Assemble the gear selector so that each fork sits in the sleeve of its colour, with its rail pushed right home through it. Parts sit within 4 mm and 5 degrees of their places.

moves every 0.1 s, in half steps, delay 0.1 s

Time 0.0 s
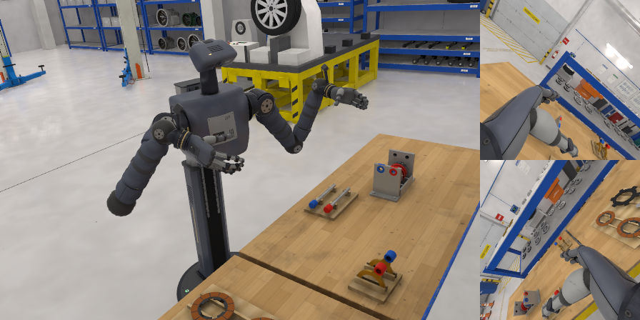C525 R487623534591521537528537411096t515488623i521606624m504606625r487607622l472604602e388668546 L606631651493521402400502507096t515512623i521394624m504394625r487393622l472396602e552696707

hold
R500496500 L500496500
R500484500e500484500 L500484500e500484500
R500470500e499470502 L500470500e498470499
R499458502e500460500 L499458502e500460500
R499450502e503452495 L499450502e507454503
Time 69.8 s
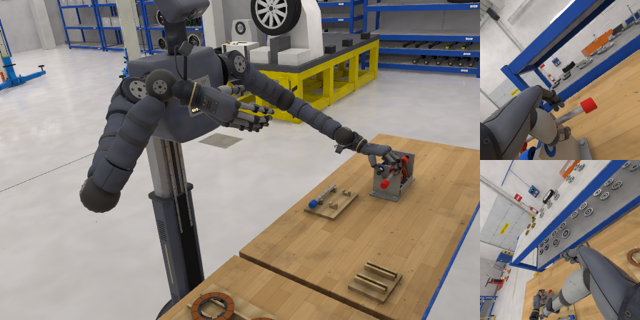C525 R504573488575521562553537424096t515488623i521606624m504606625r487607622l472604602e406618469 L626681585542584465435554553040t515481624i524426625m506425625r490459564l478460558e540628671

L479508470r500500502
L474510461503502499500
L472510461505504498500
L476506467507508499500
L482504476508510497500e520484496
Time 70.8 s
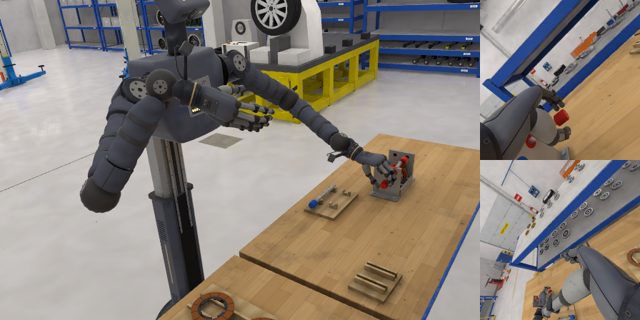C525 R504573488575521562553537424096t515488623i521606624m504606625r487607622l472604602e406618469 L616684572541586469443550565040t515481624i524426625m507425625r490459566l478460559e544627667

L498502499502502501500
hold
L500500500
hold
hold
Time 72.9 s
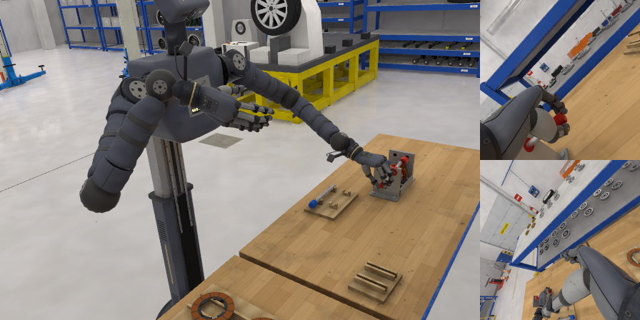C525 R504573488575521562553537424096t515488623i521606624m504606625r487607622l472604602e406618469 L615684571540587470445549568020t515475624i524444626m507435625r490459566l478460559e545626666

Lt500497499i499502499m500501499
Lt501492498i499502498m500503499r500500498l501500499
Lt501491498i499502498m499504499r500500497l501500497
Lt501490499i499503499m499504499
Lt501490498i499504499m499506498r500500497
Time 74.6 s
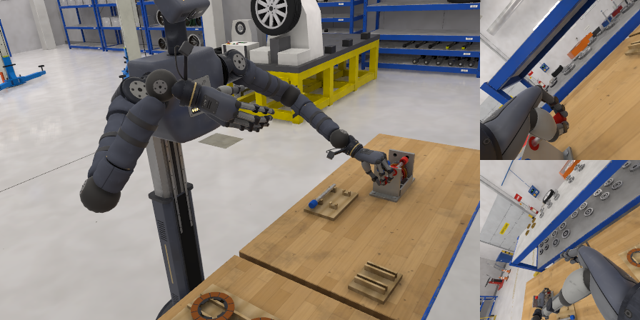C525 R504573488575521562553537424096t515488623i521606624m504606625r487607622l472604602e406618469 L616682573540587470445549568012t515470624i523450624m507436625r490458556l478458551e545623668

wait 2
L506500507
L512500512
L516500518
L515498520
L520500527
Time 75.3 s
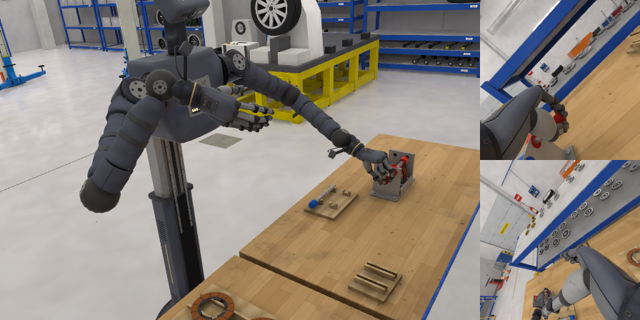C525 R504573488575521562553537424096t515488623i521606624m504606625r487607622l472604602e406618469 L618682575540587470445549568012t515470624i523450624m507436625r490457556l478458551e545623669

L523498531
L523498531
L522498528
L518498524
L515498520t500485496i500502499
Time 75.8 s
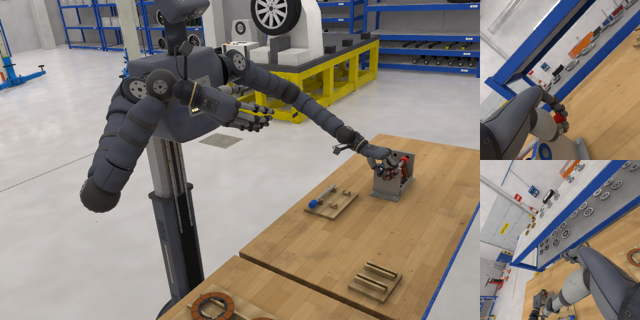C525 R504573488575521562553537424096t515488623i521606624m504606625r487607622l472604602e406618469 L624682583540587470445549568012t515470624i523450624m507436625r490457556l478458551e546621670

L513498519
L514498517
L508498510
hold
hold
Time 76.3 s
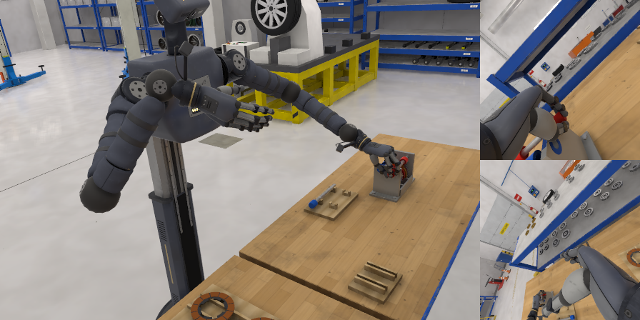C525 R504573488575521562553537424096t515488623i521606624m504606625r487607622l472604602e406618469 L627682586540587470445549568012t516470624i524450624m507436625r490457556l478458551e546620671

Lt498485495m499513494
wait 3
L504500506t499492498i499501500m499507497
Lt500500501i500499500m500501500
Lt500502500i500499500m500499500
Lt500503500i500497500m500498500
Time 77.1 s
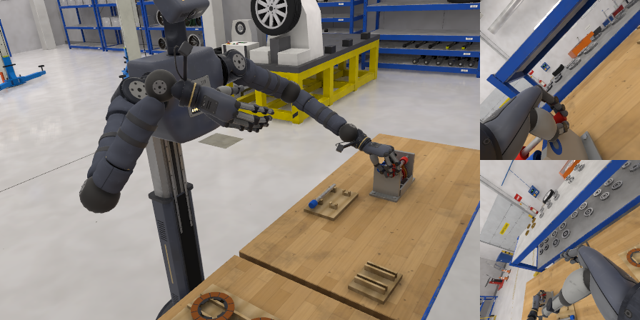C525 R504573488575521562553537424096t515488623i521606624m504606625r487607622l472604602e406618469 L627682586540587470445549568014t516471624i524449625m507435626r490457556l478458551e546620671

Lt500504499i500496499m500497499
Lt500507500i501489500m500493499r500501502l500501501
Li502480500m500492499r500503503l501503503
L503500503t499503500i499480500m500495500r500502506l501502505
Li498483499m500501500r500501504
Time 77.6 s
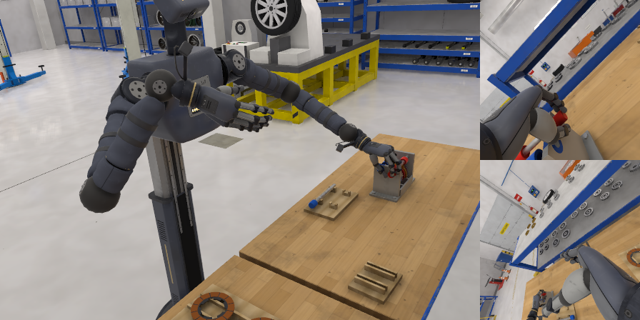C525 R504573488575521562553537424096t515488623i521606624m504606625r487607622l472604602e406618469 L627682587540587470445549568030t516477624i525437625m507427625r490459557l478460552e546620671

Li498496500l500500502
L492496494i500503501r500500502l500499503
L477486487i500506501r500500502
L459482490i500504501r500500502
L437484497497498501500r500500502l500500501
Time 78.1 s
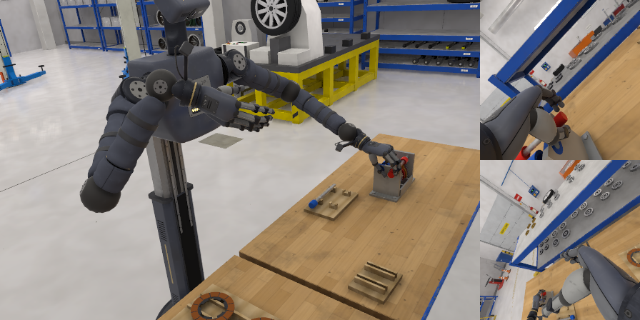C525 R504573488575521562553537424096t515488623i521606624m504606625r487607622l472604602e406618469 L626681586540587470444549568036t515478624i524427625m507428625r490460563l478460557e545619672

L418492506496496500500r500500502
L406498512496496500500r500500502l500501501
L402502516496494500500e443510546
L402502516495494502500r500500501e442508544
L402502516495496502500l501500501e436510539
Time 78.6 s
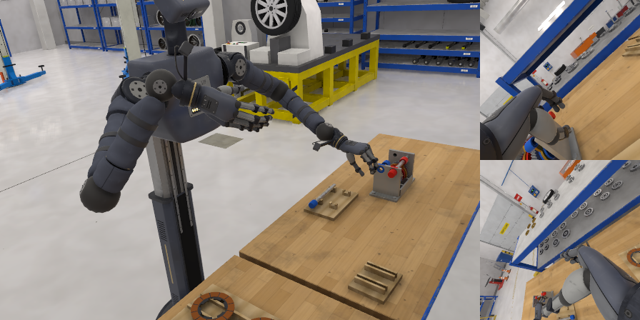C525 R504573488575521562553537424096t515488623i521606624m504606625r487607622l472604602e406618469 L603679588541586469442551564035t515478624i523429626m507428625r490460565l478461559e533621684

L400504515495496502500e431512534
L400504515496494500500e428514533
L400504515496494500500
L402504516495496502500
L402506516495496502500
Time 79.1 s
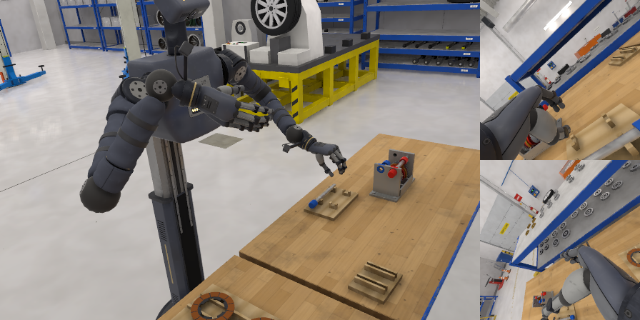C525 R504573488575521562553537424096t515488623i521606624m504606625r487607622l472604602e406618469 L576679593542585467438553558035t515478624i523429626m507428625r490460566l479461560e514625694

L416518510496494500500e409522506
L439540498497496501500
L468550488497498501500
L496546485
L508530488
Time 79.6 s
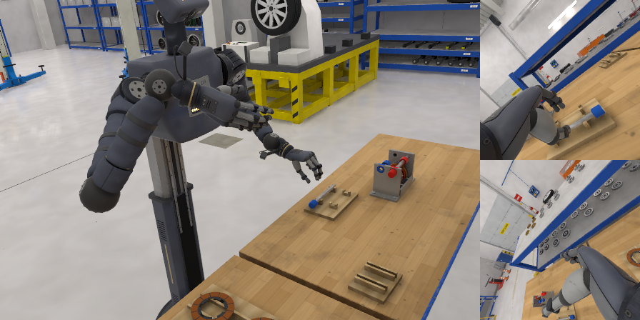C525 R504573488575521562553537424096t515488623i521606624m504606625r487607622l472604602e406618469 L556686594543584465436555553035t515478624i523429626m507428625r490460566l479461560e491632694

L507514494
hold
hold
hold
hold
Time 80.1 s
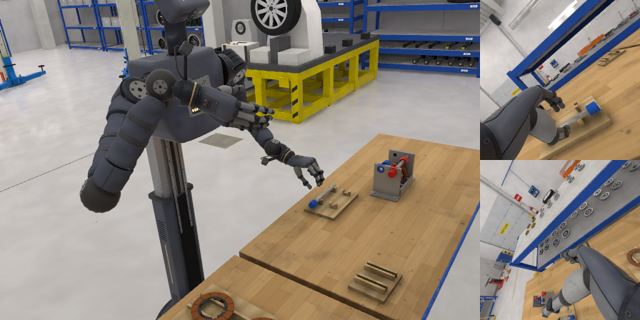C525 R504573488575521562553537424096t515488623i521606624m504606625r487607622l472604602e406618469 L557690593542584465435555553035t515478624i523429626m507428625r490460566l479461560e490636691

hold
L507514494t500496500i500505500m499504500
L514528489
L517534486t500496500i500505500m500504500
L517534486t500496500m500503500
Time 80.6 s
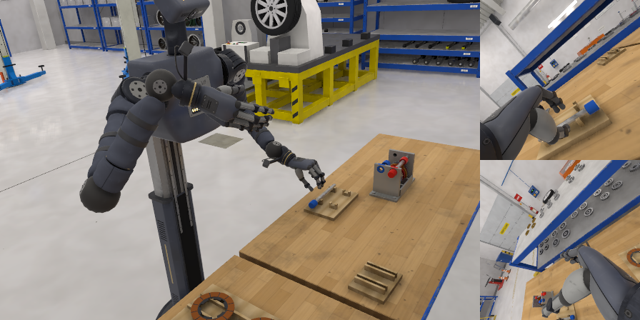C525 R504573488575521562553537424096t515488623i521606624m504606625r487607622l472604602e406618469 L559694591542584465436555553029t515476624i523432626m506431625r490460566l479461560e490638688

L515530487t500498500i500502500m500501500l500500499
L513526491t501493499i500505499m500504499r500500498l500500498e507516481
L509514495t500499500i500501500m500501500r499500500l500501500e509508491
Lt500494499i500503499m500503499r500500499l500500499e503502497
Lt499502501i500498501m500499501r500500501l500500501
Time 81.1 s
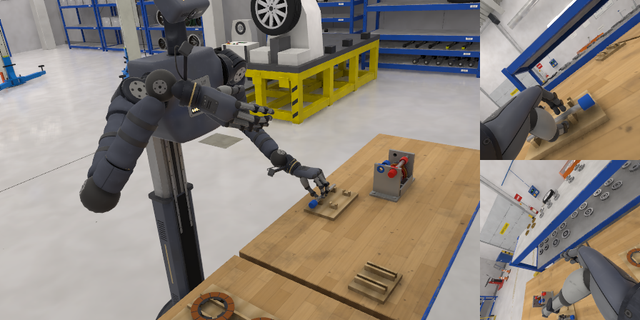C525 R504573488575521562553537424096t515488623i521606624m504606625r487607622l472604602e406618469 L563701588542584465436555553018t516470624i523437625m506435624r490460565l479461559e490644683

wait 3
Li500500499
hold
Lt500495500i500506500m500504500
Lt500494500i500504500m500505500
Lt500494500i500505500m500505500
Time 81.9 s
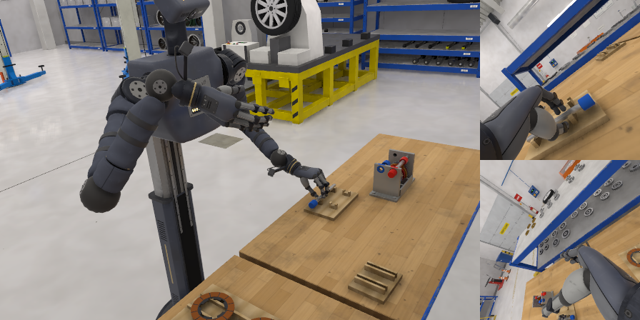C525 R504573488575521562553537424096t515488623i521606624m504606625r487607622l472604602e406618469 L563701588542584465435555553017t515469625i524438626m506436626r490460566l478461560e490644683

Lt500494500i500506500m500505500
Lt500499500m500505500
Lt500497499i500502499m500501499
Lt501489496i499504497m500504497r500500499l500500499
Lt502480493i498507496m499507496r500500497l501500497
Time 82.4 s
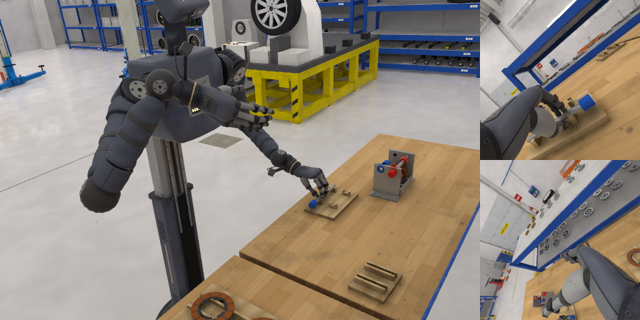C525 R504573488575521562553537424096t515488623i521606624m504606625r487607622l472604602e406618469 L563701588542584465435555553011t515467625i524441626m506441626r490460566l478461559e490644683

Lt502477491i498510496m499509495
Lt502479492r500500497
Li498511496r500500497l501499498
Lm500509496l501499498
L500496500r500500497l500500498
L500484500r500500497l500500498
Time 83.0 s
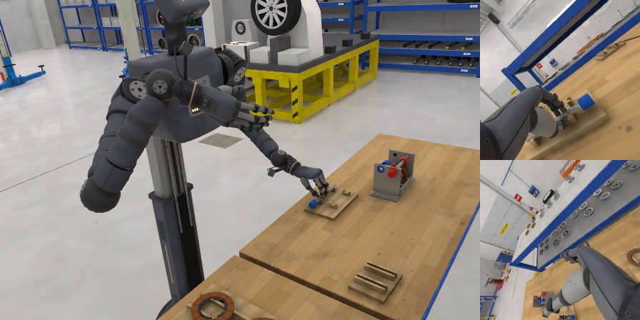C525 R504573488575521562553537424096t515488623i521606624m504606625r487607622l472604602e406618469 L563701588542584465435555553009t515465624i523441625m506441625r490460561l479460555e490644682

L500466500
L503450499r500499497l500499498
L509438495
L530446479
L556458460499500502500t503479492r500499499l500499499
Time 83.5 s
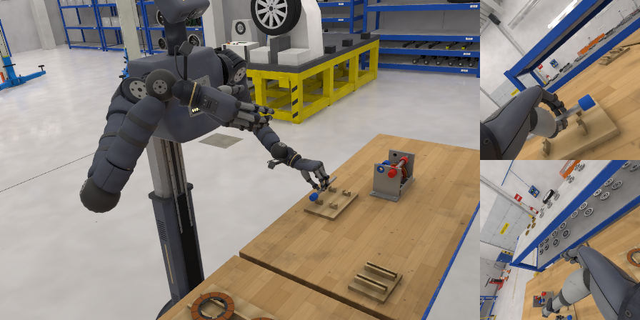C525 R504573488575521562553537424096t515488623i521606624m504606625r487607622l472604602e406618469 L564691588542584465435555553009t515465624i523441625m506441625r490459557l479459552e497638688

L575472449e591502465
L583480444e585506454
L583484444r499499499e575506447
L580482451497500501500e567502450
L578484474e556494464
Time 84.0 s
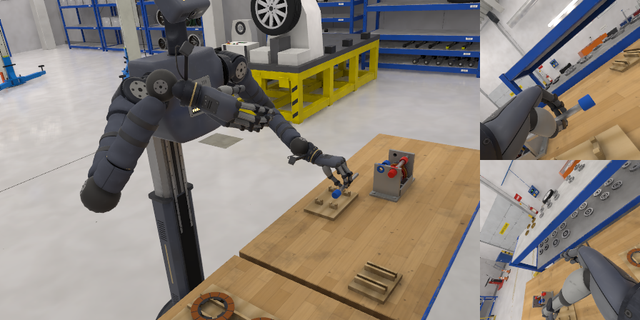C525 R505573488575521562553537424096t515488623i521606624m504606625r487607622l472604602e406618469 L584684574541584465435554553009t515465624i523441625m506441625r490458556l478459551e520639677

L574488497e544486481
L556492517e528482497
L534496527e512484508
L513496519
L502496505
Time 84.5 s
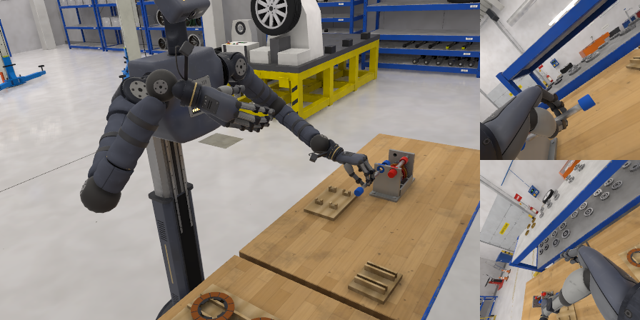C525 R505573488575521562553537424096t515488623i521606624m504606625r487607622l472604602e406618469 L601682573541584465434554553009t515465624i523441625m506441625r490458556l478458551e530636673

hold
hold
hold
hold
hold
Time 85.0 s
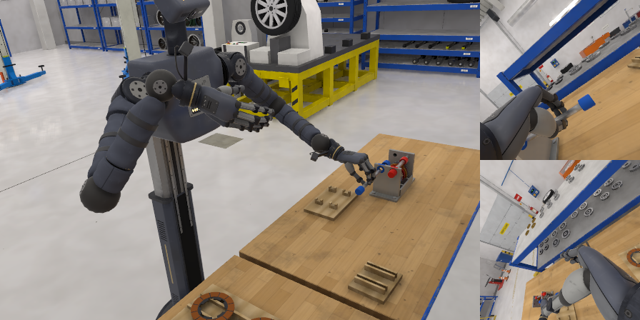C525 R504573488575521562553537424096t515488623i521606624m504606625r487607622l472604602e406618469 L601682573541584464435554553009t515465624i523441625m506441625r490458556l478458551e530635673

hold
hold
hold
L505498509
L511498518500498500500
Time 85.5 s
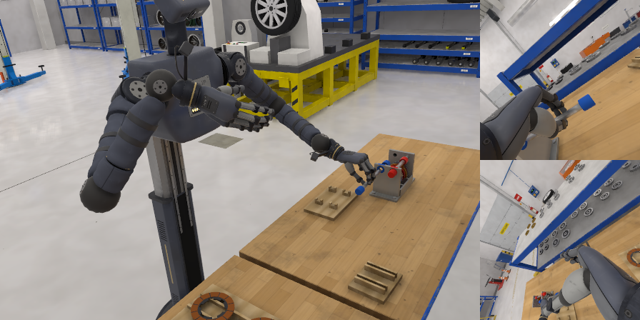C525 R504573488575521562553537424096t515488623i521606624m504606625r487607622l472604602e406618469 L601682574541584464435554553009t515465624i523441625m506441625r490458556l478458551e530635673

L514498522
L513498519
L515498520
L518498524
L520498527
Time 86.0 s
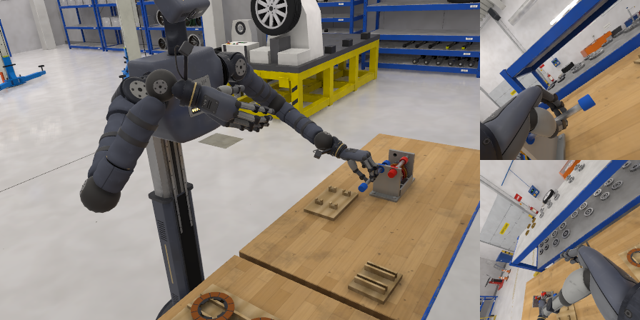C525 R504573488575521562553537424096t515488623i521606624m504606625r487607622l472604602e406618469 L606682579541584465434554552009t515465624i523441625m506441625r490458556l478458551e530634675

L522498528
L519498526
L516498523
L519498526
L524498533
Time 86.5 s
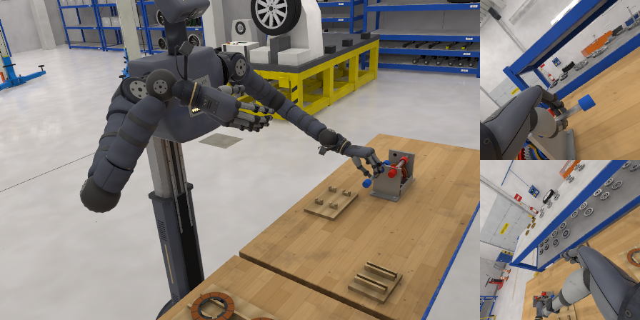C525 R504573488575521562553537424096t515488623i521606624m504606625r487607622l472604602e406618469 L611682586541584465434554552009t515465624i523441625m506441625r490458556l478458551e530631678

L524498533
L521498530
L512496517
hold
hold
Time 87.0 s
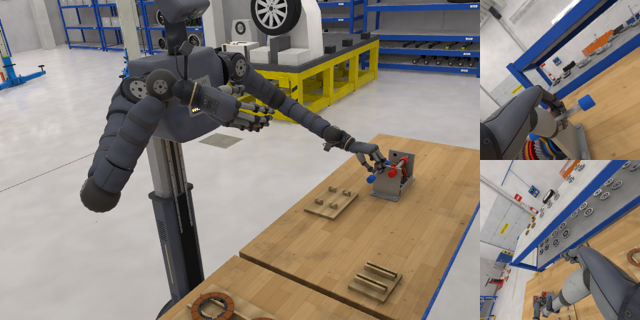C525 R505573488575521562553537424096t515488623i521606624m504606625r487607622l472604602e406618469 L617682593541584465434554552009t515465624i523441625m506441625r490458556l478458551e531629679

hold
L500498500
hold
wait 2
Lt502484495i499508498m499506498r500499500
Lt501494498i500503499m500502499
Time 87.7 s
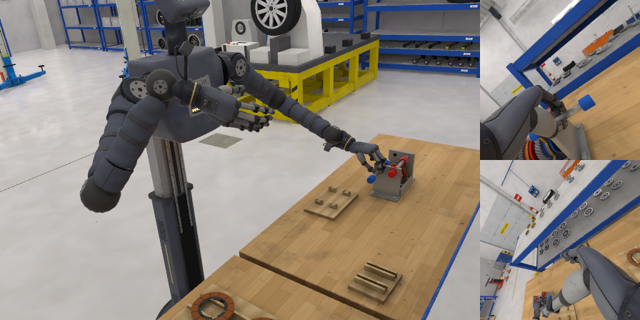C525 R504573488575521562553537424096t515488623i521606624m504606625r487607622l472604602e406618469 L617682593541584465434554552009t515465624i523441625m506441625r490458556l478458551e531629679

Lt500501500i500499500m500499500r500501500
Lt500502500i500498500m500498500r500501500
Lt500503500i500496500m500497500
Lt500503500i500495500m500496500
Lt500512500i500489500m500489500r500501504l500501501
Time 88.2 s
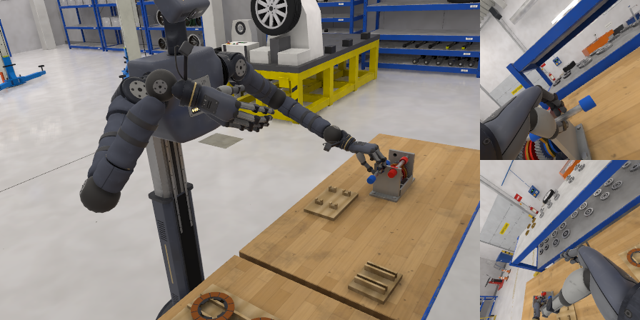C525 R504573488575521562553537424096t515488623i521606624m504606625r487607622l472604602e406618469 L617681593541584465434554552014t514468625i524439625m506439625r490458556l478458551e531629679

L500502500t501510500l501502505
Lr500501507l500501504
Ll500501503
Li500499500r500500504l500500502
Lr500500502
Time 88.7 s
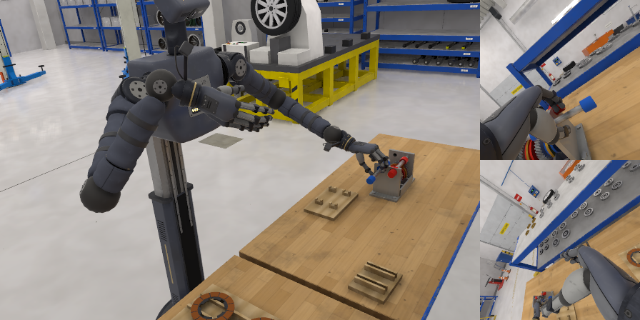C525 R504573488575521562553537424096t515488623i521606624m504606625r487607622l472604602e406618469 L617682593541584465434554552035t515478625i524428625m506428625r490460563l478460556e531629679

L497500497r500500502l501500502
L484502482
L471504467l500500502
L463504456e498512490
L459502450
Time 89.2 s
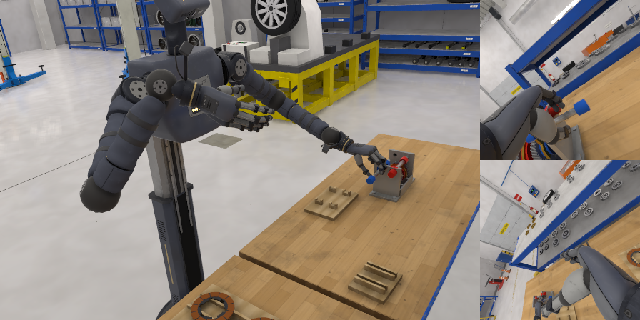C525 R504573488575521562553537424096t515488623i521606624m504606625r487607622l472604602e406618469 L614682589541584465434554552036t515479625i524428625m506428625r490460566l479460558e530630678

L458500448l501501501
L457502449
L461506466503500503500
L463510485507502508500
L473512505509502509500
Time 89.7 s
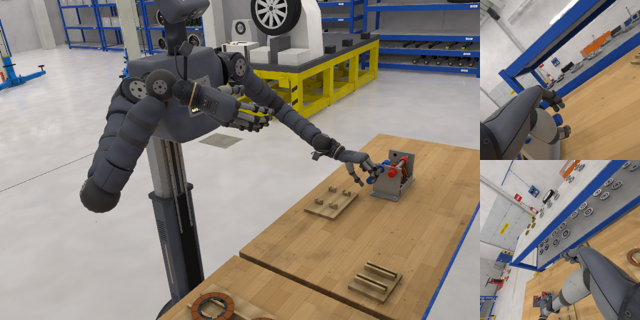C525 R504573488575521562553537424096t515488623i521606624m504606625r487607622l472604602e406618469 L602683577541585466433553552036t515479625i524428625m506428625r490460566l479461560e529635675

L488512521508500506500
L505506527
L517500530
L529496538
L533496542
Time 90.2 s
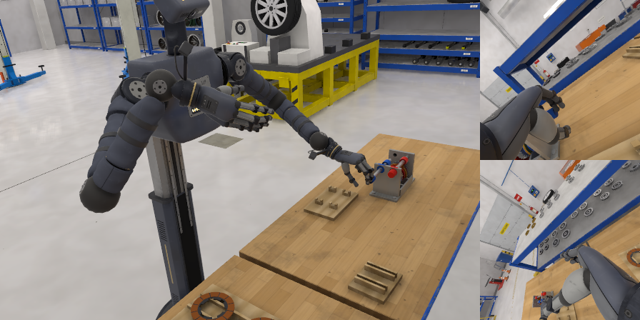C525 R504573488575521562553537424096t515488623i521606624m504606625r487607622l472604602e406618469 L600685581537588470432547556036t515479625i524428625m507427625r490460566l479461560e531630678

L532498539
L529498533
L522498528
L517498521
L514498517m500501501
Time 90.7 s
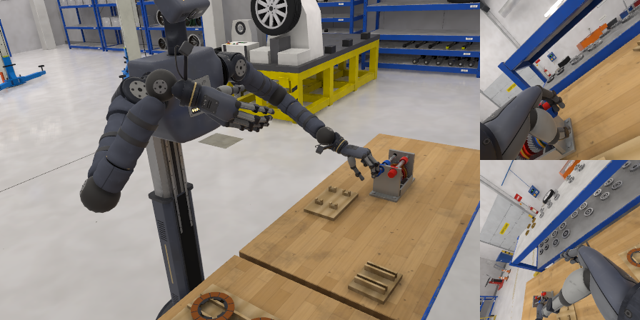C525 R504573488575521562553537424096t515488623i521606624m504606625r487607622l472604602e406618469 L608685591537588470432547556036t515479625i524428625m506427625r490460566l479461560e532625682

L514498517
L508500512
L504500506
Lm499500499
hold
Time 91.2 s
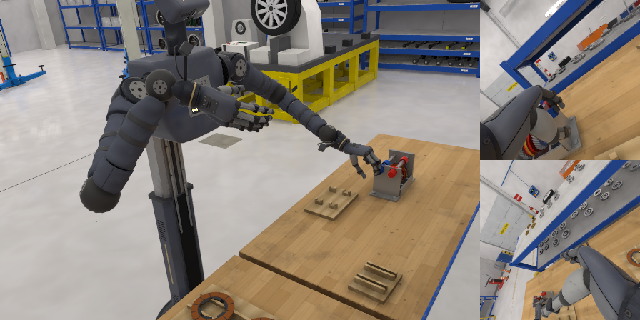C525 R504573488575521562553537424096t515488623i521606624m504606625r487607622l472604602e406618469 L610684594537588470432547556036t515479625i524428625m507428626r490460566l479461560e533624682

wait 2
L486496487
L471488473
L455470474e506480511
L448450485e508458526
L448438493e504452530
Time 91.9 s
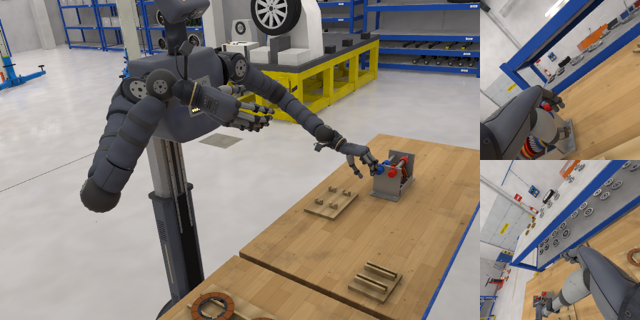C525 R504573488575521562553537424096t515488623i521606624m504606625r487607622l472604602e406618469 L605681590537588470432547555036t515479625i524428625m506428625r490460566l479461560e533623684

L450436499e504448529
L460448501e505454522
L473462501e504466515
L487480499e501484507
L496494498e502496501
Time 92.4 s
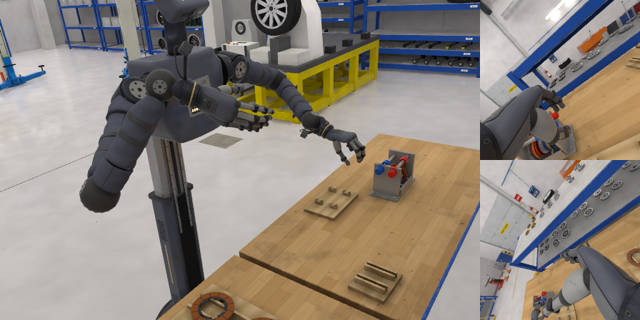C525 R504573488575521562553537424096t515488623i521606624m504606625r487607622l472604602e406618469 L593666590537588470432548555036t515479625i524428625m506428625r490460566l479461560e534610690

hold
hold
hold
hold
hold
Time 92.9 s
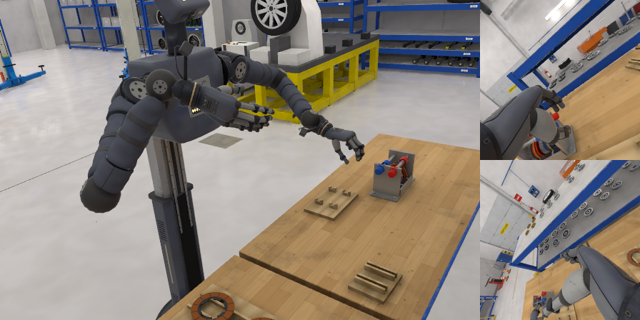C525 R504573488575521562553537424096t515488623i521606624m504606625r487607622l472604602e406618469 L592665590537588470432547555036t515479625i524428625m506428625r490460566l479461560e534610691

hold
hold
hold
hold
hold
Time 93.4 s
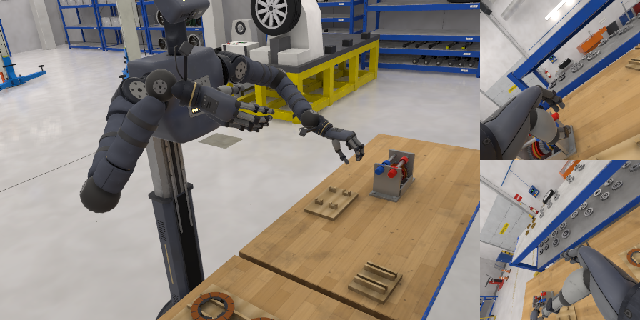C525 R504573488575521562553537424096t515488623i521606624m504606625r487607622l472604602e406618469 L592665590537588470432547555036t515479625i524428625m506428625r490460566l479461560e534610691

done
